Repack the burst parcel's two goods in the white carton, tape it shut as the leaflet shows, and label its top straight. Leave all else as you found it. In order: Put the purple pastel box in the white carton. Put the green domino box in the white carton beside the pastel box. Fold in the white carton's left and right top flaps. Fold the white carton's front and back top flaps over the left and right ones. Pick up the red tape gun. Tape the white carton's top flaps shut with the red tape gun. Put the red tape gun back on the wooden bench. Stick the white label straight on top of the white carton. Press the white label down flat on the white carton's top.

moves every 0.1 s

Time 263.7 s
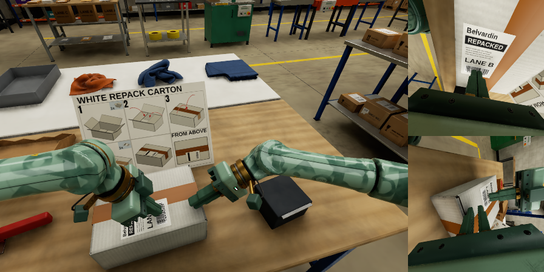C541 R491613315416549476453413486010e602576298 L475614310540591512472500596000e388551269 E486541

L522507507
L508511503
L494507498
L483504495
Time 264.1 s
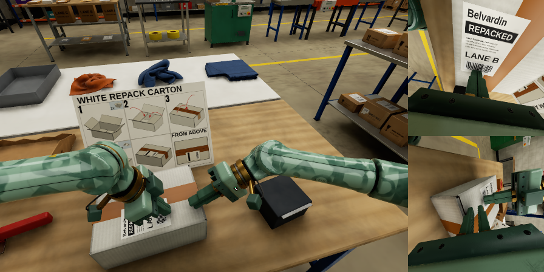C541 R491613315416549476454413486010e602576298 L477616311541591512472500596000e392553272 E486541

L477505494500500500500
L475505493
L474505492
L476505493
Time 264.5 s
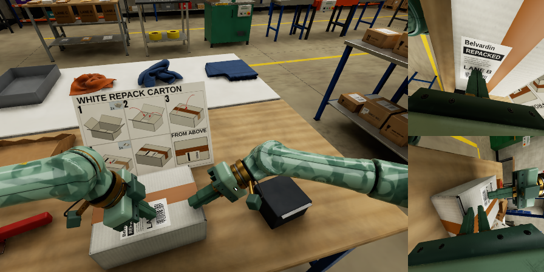C541 R491613315416548476454413486010e602576298 L469615308542590513472499596000e385553265 E486541

L483505495
hold
hold
hold
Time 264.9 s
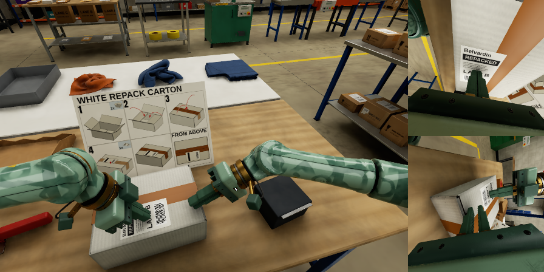C541 R491613315416549476454413486010e602576298 L466616308542590513472499596000e383553263 E486541

R493497500
R484490498
R471492494
R465497491 L497504499
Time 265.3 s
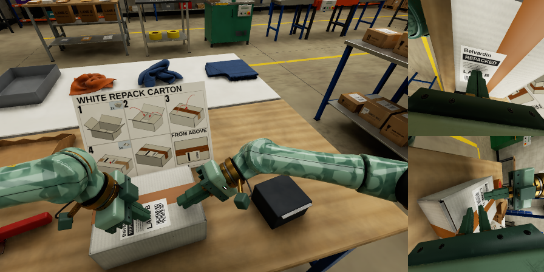C541 R485610314417549476453413486012e598576301 L466615308542590513472500596000e383553263 E486541

R469502491
R476505493
R485509496
R493511498 L496504499
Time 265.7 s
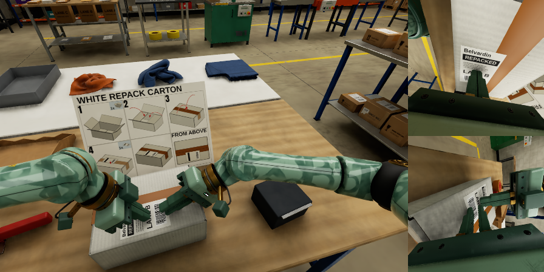C541 R474612311416549476453413486011e589578304 L466616308541590513472499596000e383553263 E486541

R498508499 L491504497
L484504495
R497507499 L480504494
L479504494
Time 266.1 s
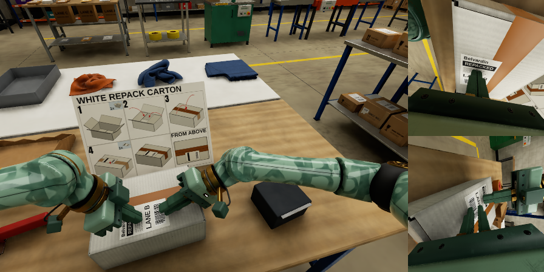C541 R473613311416549476454413486010e589579304 L461616306542590513472499596000e380553259 E486541

L479505495
L479505495
L485505496
hold
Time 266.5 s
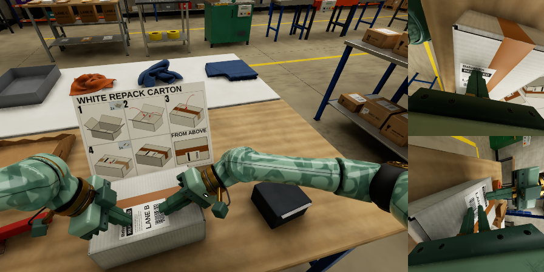C541 R473613311416548476454413486010e589579304 L456615305542590513472499596000e376553254 E486541

hold
hold
R501495500 L492490498499500502507
R505483500500500498515 L484476496499500501523
R520476500 L470469491
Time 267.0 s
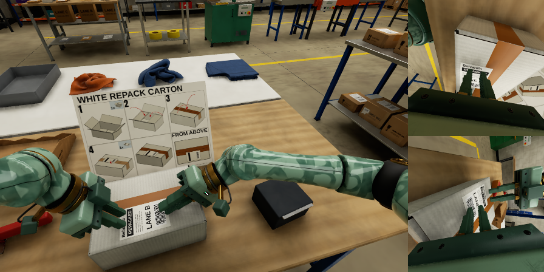C541 R475609310417550476452413486013e591577304 L453611303541590512472500596023e375549251 E486541

R536476498501500500523 L457472485500500501518
R542478498 L451474484
R544480499500500500512 L449476484499500500519
R544480499499499500500 L448476485
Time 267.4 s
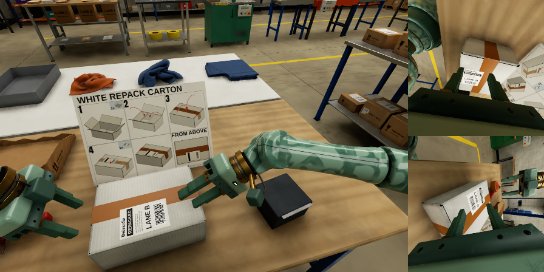C541 R489601311417550477452413485048e606569298 L435600298540591513471499596055e366544233 E486541

R544479499499499500512 L452477485
R545479499 L470485490
R542481498 L489495496
R526489499
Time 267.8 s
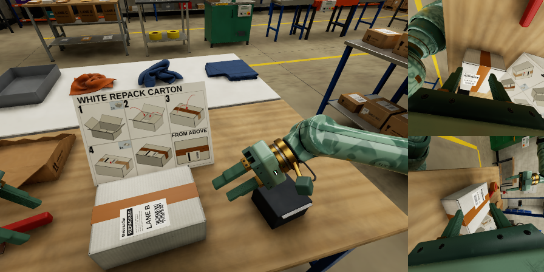C541 R511592310417550477452414485060e620560288 L419593294541590512472500596060e364542222 E486541

R509496500
hold
R499499499500500501500
hold
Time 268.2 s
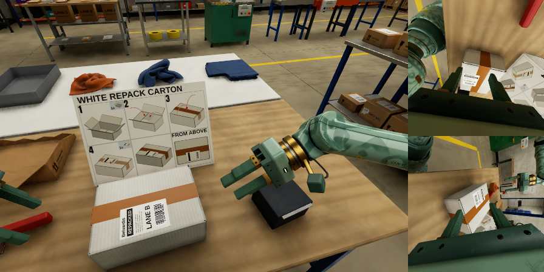C541 R513591310417550476452413486060e621559286 L419593294541591512472500596060e364542222 E486541

hold
R500500500
hold
R500501500
R500501501
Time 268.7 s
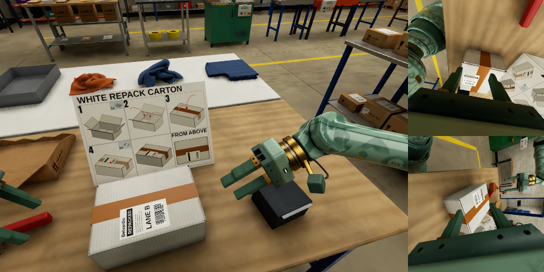C541 R513591310417550476453413485060e621559286 L419593294541591512472500596060e364542222 E486541

hold
hold
hold
R500500499
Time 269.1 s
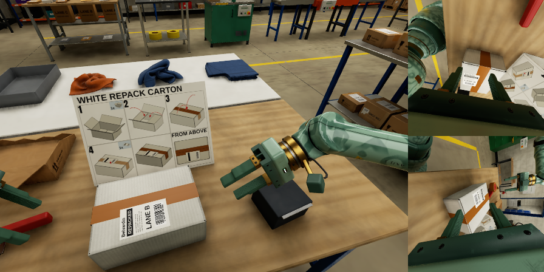C541 R513591311417550476453413486060e621559287 L419593294541591512472500596060e364542222 E486541

hold
hold
hold
hold
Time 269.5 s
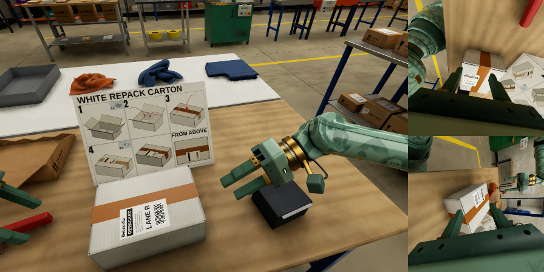C541 R513591310417550476453413485060e621559287 L419593294541591512472500596060e364542222 E486541

done
